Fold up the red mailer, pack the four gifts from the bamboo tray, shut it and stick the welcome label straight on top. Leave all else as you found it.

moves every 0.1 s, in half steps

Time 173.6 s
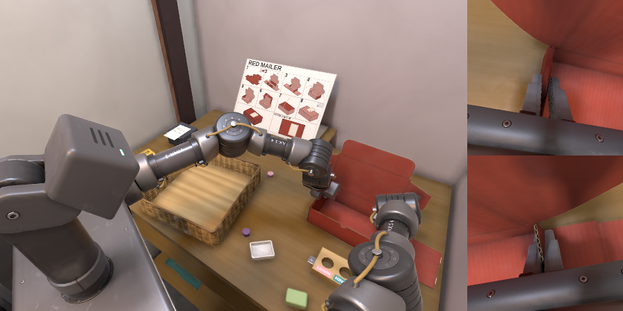C538 R618689382534584542578500437002e557616305 L571679411533586539576500435012e492601398

L502532502502500498500
L502540504
L502540504
hold
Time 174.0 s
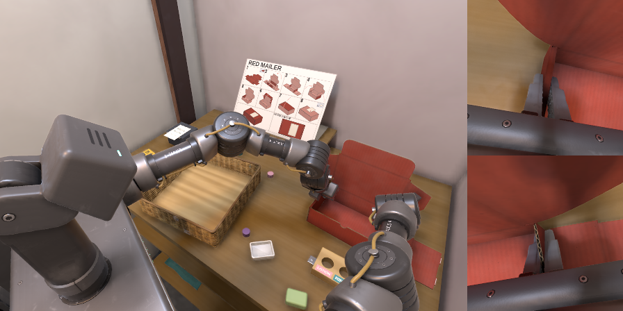C538 R618689381534584542578500437002e556617306 L570679412536584540576499435009e491602400

hold
L504538502498500504497
hold
hold
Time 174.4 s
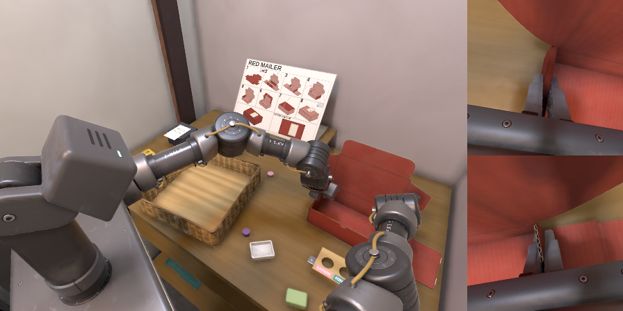C538 R618689381534584542578500437002e556617306 L570679412535584541576500435008e491602399

L504538502498500502500
L504538502498500502510
hold
hold
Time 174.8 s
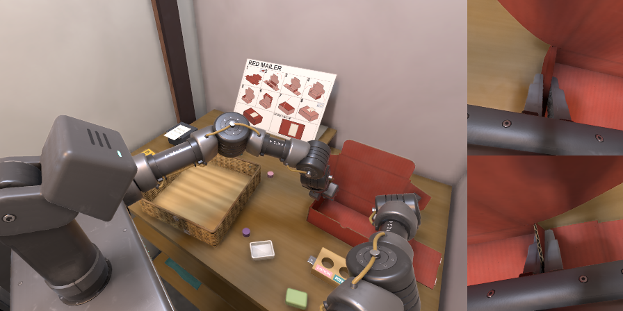C538 R618689381535584542578500437002e556617305 L570679412535584541576500435008e491602399

hold
L505512508502500502500
L501508508511500513500
L497512510520500523500
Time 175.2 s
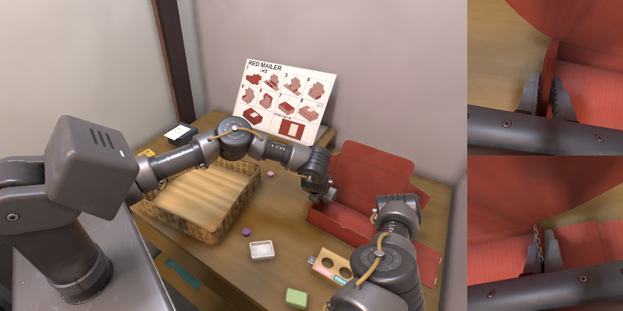C538 R618689382534584543578500437002e557616304 L570684412532585542576504435019e493604397

L499520508515498519500
L498526506
L498530506
L498536506
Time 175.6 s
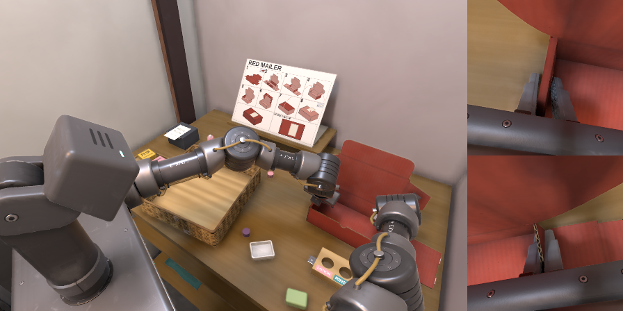C538 R618689382534584543578500438002e557616305 L570685412525584548576514436019e497607389

L499540508
L501542508
hold
L503536508506504498500
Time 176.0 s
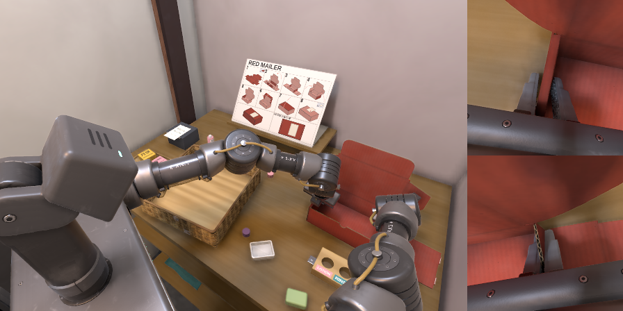C538 R618689382534584543578500438002e557617305 L569687412523586546576514437019e497608388

hold
hold
R504508506500500500500
hold
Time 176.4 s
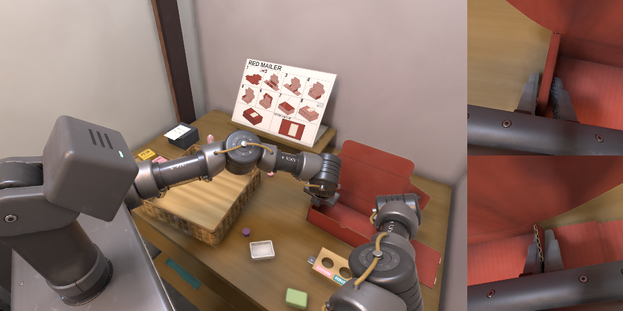C538 R618689381534584542578500438002e557617305 L569687412522586546576515437020e498608388

hold
hold
R502506504500500500500
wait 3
R502504504500500500500
hold
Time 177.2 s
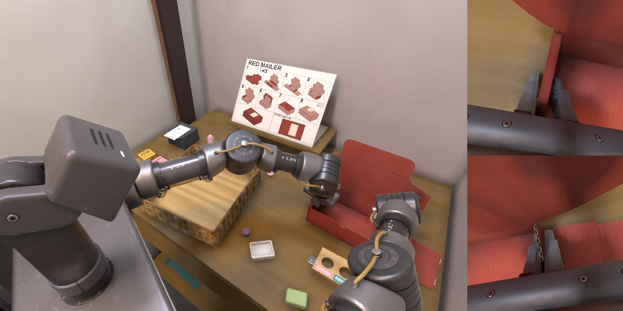C538 R618689381534585541578500437002e556616305 L569687412522586546576515436019e497608388

hold
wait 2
R502504506500500500512 L505540510
L505546510
L505548510
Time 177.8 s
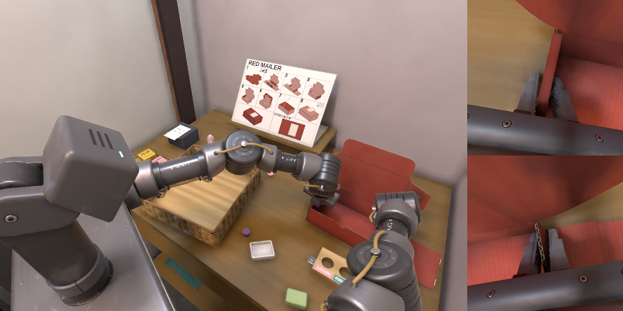C538 R617688381534585541578500437014e556616306 L569687412522586546576514436020e498609388

hold
hold
R506508504
hold
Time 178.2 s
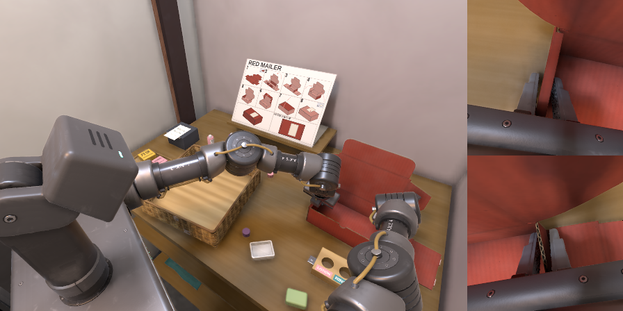C538 R618688381534585541578500437014e556616305 L569688412521587544576514436019e498609387

hold
hold
hold
R507512508504500498500 L509530509507504485491
R507514510508498495500 L513518509500504478491
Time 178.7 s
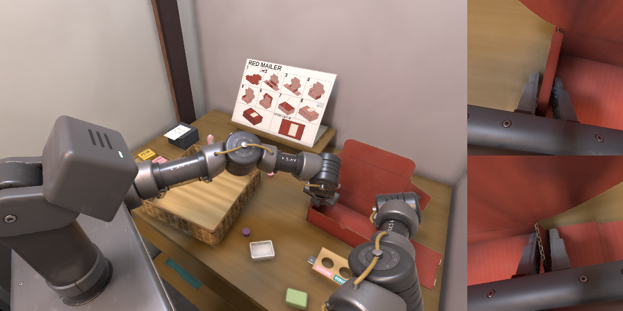C538 R618688381534584542578500437014e557616304 L569688411522588543576512436019e497609388

R502510506 L513504507498504474494
R500504504504500496500 L515494509500506476500
R500504504 L513494509505508482500
R500504502504500498500
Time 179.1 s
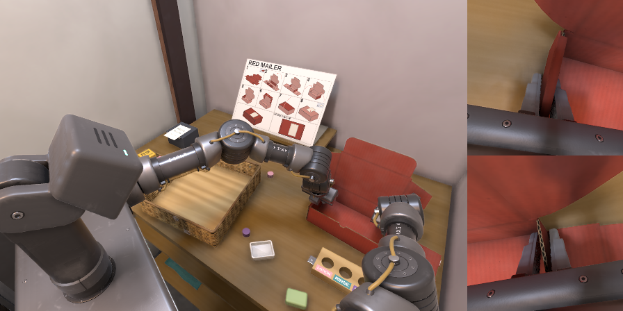C538 R618688381535583543578500438014e560614301 L570687412531587538577501436013e492606398

hold
R502506502
hold
hold
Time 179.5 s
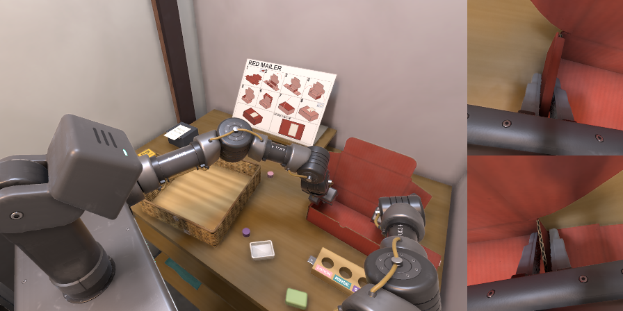C538 R618688381535583544578500438014e561614300 L571686412534586539576500435013e492606399

R500502502500500500500 L500502502500500500500
hold
hold
R502502500
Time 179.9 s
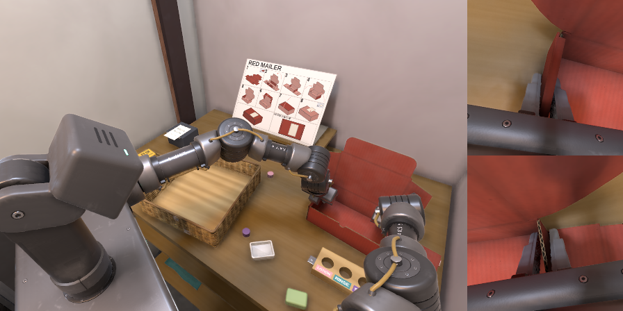C538 R618688381535583544578500438014e560614300 L571686412533586539576500435013e492606399

hold
hold
R496496496498500500500 L500502500502502498500
R493488490496502502500 L500500500504502496500
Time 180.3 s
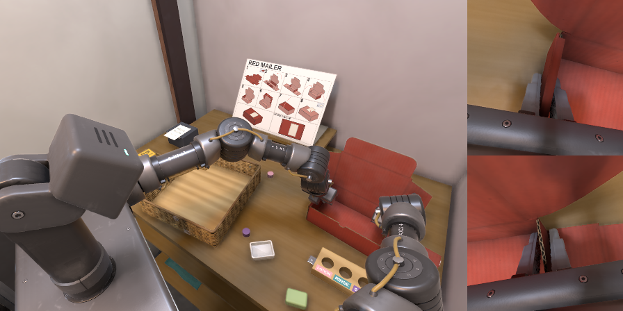C538 R617688381535583543578500438014e561613300 L571686412534586539576500435013e492606399

R495486490496502502500
R498492494
hold
hold
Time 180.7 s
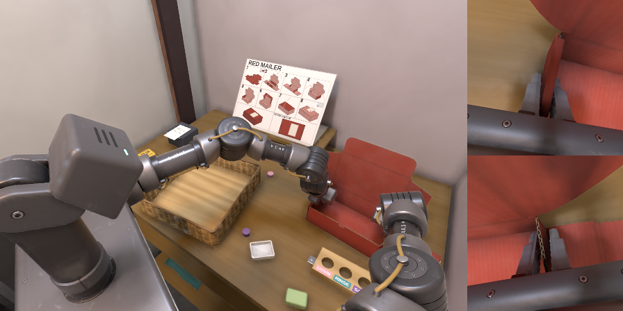C538 R617686380534584542578500437014e561611299 L570686412535585540575500434013e491605400

R487468485 L500504500502500498496
R474436470
R467412458 L500504500502500498496
R467420458 L498504502
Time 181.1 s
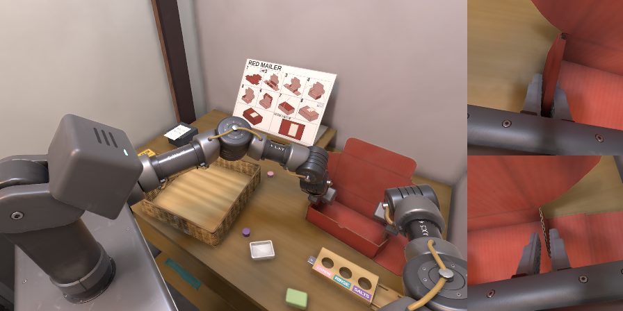C538 R612673373535584542578499437014e566602290 L570686412535585540575499434010e491605400

R480444473 L487502511502500500497
R493470486498500502500 L471502522
R506490496 L447502542502498500497
R512494499496500502500 L426502559
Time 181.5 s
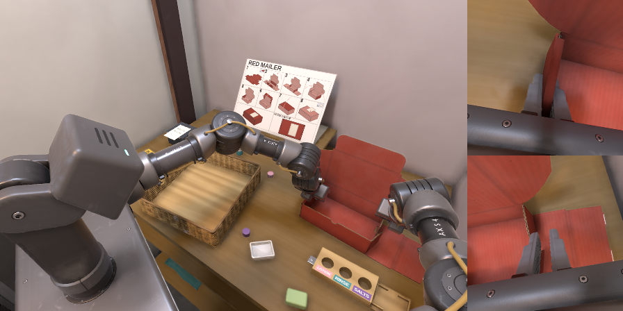C538 R611668371534584542578500437014e568596285 L565686416535585540576500435009e487604406

R514496499496500502500 L410502568502498498500
R514496501496500502500 L406502569502498498500
R514496499498500502500 L410502566502496500500
R514500499498500502500 L424504557
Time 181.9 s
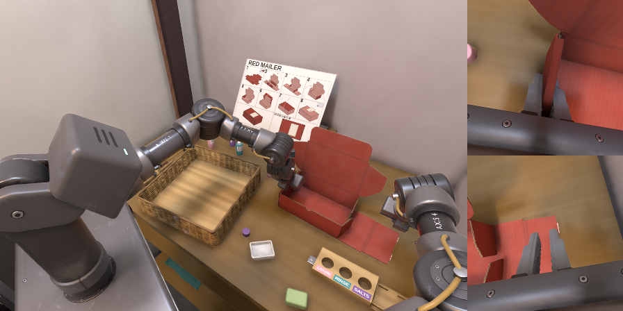C538 R614667371532586540578500437014e567596287 L545686431534585541577500437009e472602423

R510516499 L449508540e456492535
R506536500 L471512522e477498518
R502554500 L489520509502500500500
R504560500 L496526504
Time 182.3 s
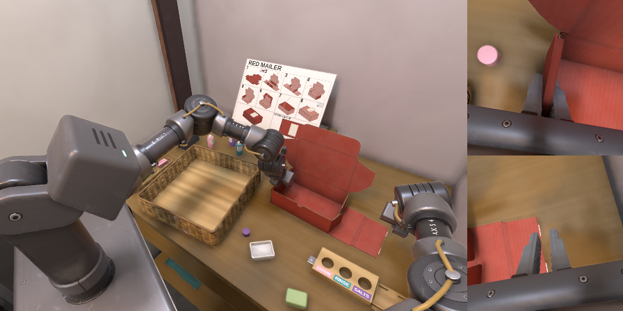C538 R615674370532586539578500437014e567600289 L540686434534585541578499437009e466601428

R502542502 L496528504
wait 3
R502502504
hold
R502504506
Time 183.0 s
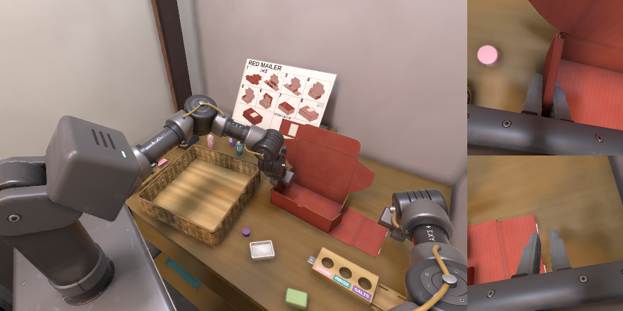C538 R615677370532586539578500437014e567603289 L540686434534585541578499437009e466601428

R503504508
hold
hold
R500502504
hold
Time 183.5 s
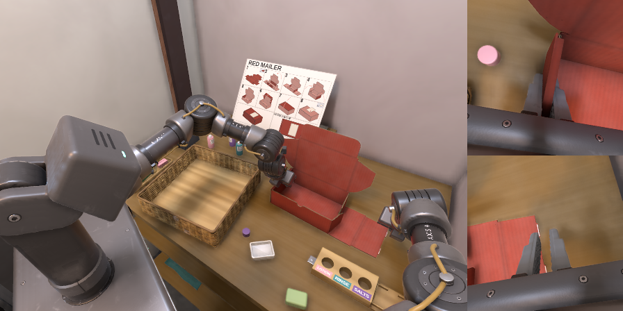C538 R615678370532586539578500437014e567603289 L540686434534585541578499437009e466601428

R498502506498500500486
R477504514
R452506525
R422506535500502500500
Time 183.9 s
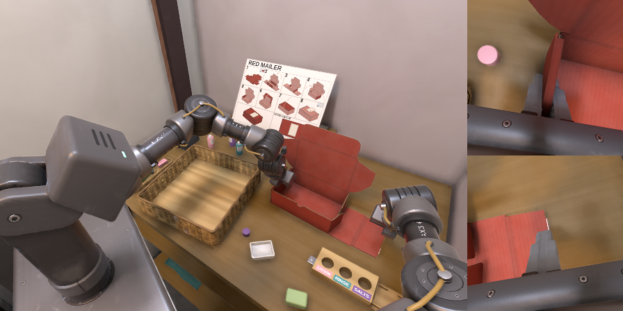C538 R608678373532586539577499437000e566603290 L540686434534585541578499437009e466601428

R403508545
R393510547
R397510547
R417508542e475496540
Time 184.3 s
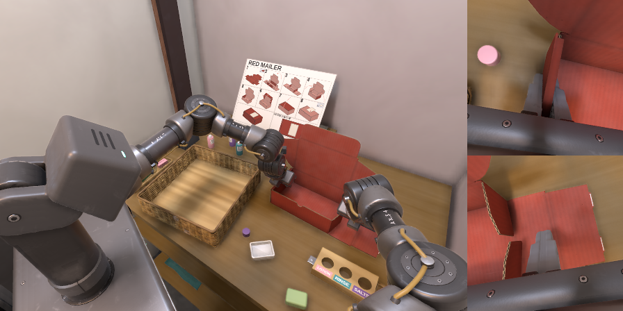C538 R587679382533586539577500436000e563602296 L540686434534585541578499437009e466601428

R436506538e475496538
R452504537e474498536
R460504535500500502500e476500534
R472502528
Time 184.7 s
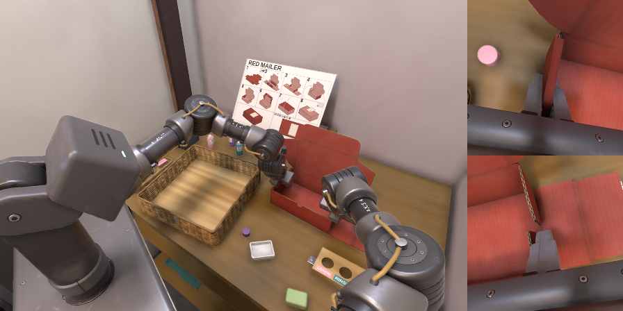C538 R577679388532586539577500436000e558602303 L540686434534585541578499437009e466601428

R483502519
R502502504
R523504486
R550504467
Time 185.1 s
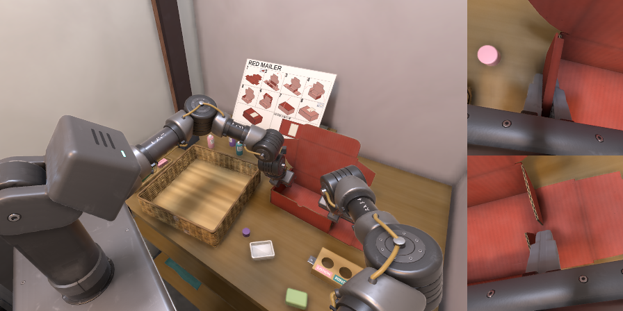C538 R579679387532586539577500436000e558601303 L540686434534585541578499437009e466601428

R575506453
R602510445
R623516446
R631518449
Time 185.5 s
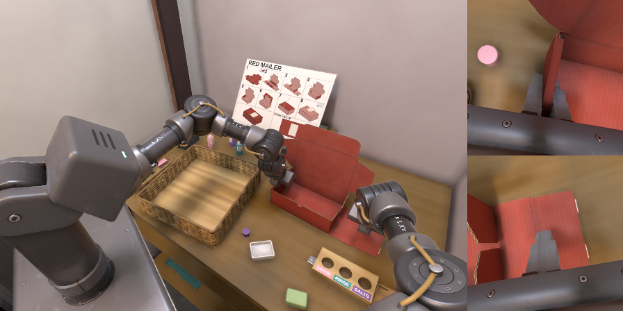C538 R599681376532586539577500436000e565603293 L540686434534585541578499437009e466601428

R623520454
R586532468
R547548485
R516546499
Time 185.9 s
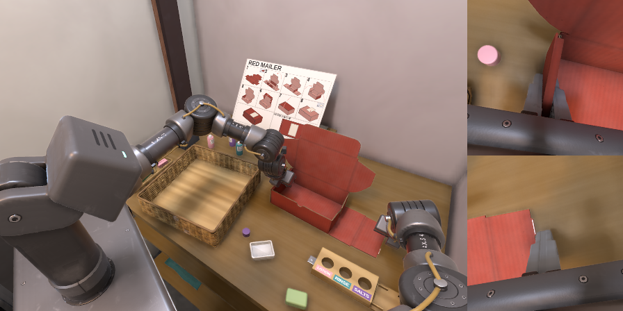C538 R615688370532586539577500436000e567609290 L540686434534585541578499437009e466601428

R502534506
R495518510
R489510513
R485508517
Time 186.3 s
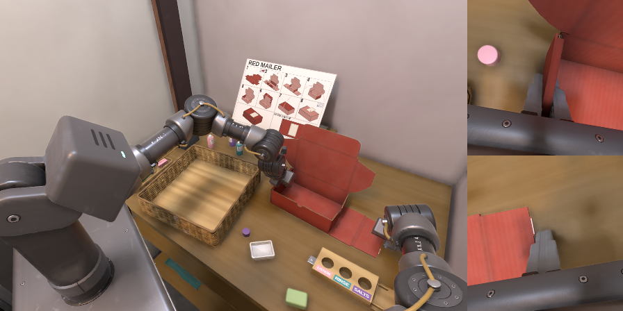C538 R614690370533586539577500436000e567611290 L540686434534585541578499437009e466601428

R481508519
R485508517 L498528504
hold
hold
R493494513 L496528504
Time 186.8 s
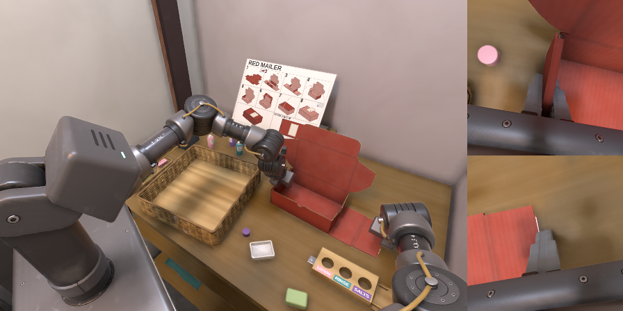C538 R613690371533586538576499435000e566611291 L540686434534585541578500437009e466601428

R493480513502498506500
R491466513511500513500 L498528504
R485458515518500523500
R476452524520498525500
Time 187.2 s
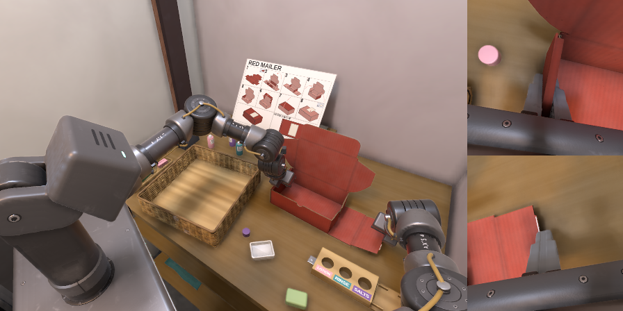C538 R612684372527586543576508435000e568608288 L540686434534585541578500437009e466601428

R466452534515498521500
R461462539509498513500
R464474537
R493492513
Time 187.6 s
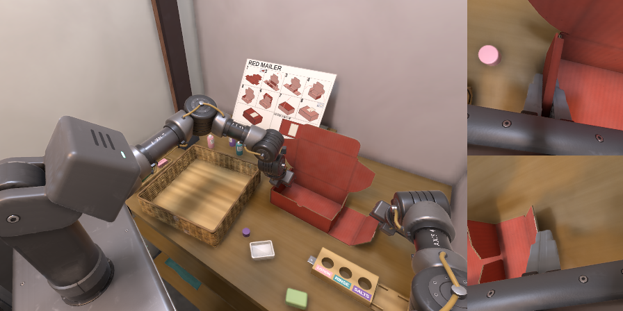C538 R607676376520585549575520437000e568605287 L540686434534585541578500437009e466601428

R525510486
R548538467500500500500
R546560467498500496500
R531568480496500494500
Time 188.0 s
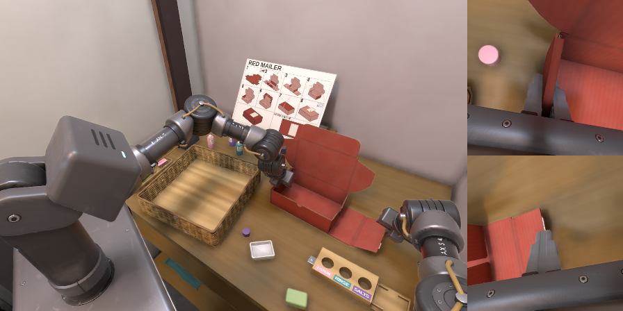C538 R611679373519585549575520437000e569608285 L540686434534585541578500437009e466601428

R512560495496500494500
R502538504
R502516504498500498500
hold
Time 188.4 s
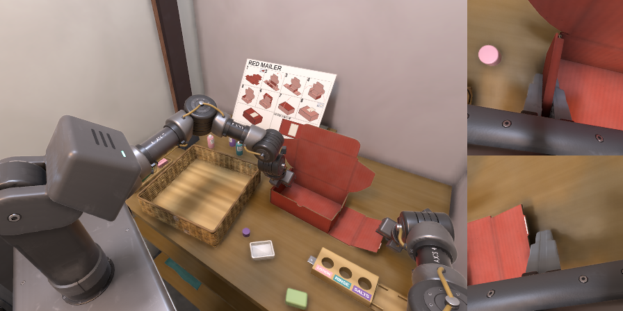C538 R614689371522585548576516437000e569613286 L540686434534585541578499437009e466601428

hold
hold
R502504502
R500504504
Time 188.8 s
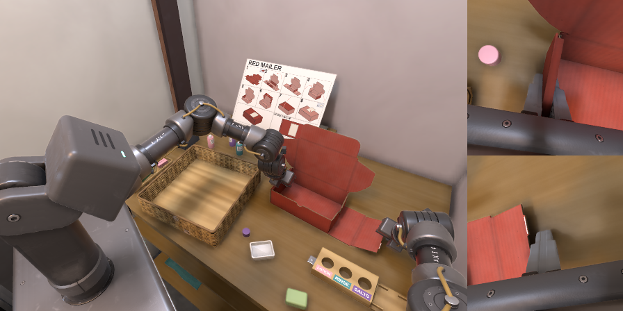C538 R614688370522585547576515437000e569613286 L540686434534585541578499437009e466601428

R491498513502500504500
R480490523505500508500
R472476528509500511500
R470464530511500513500
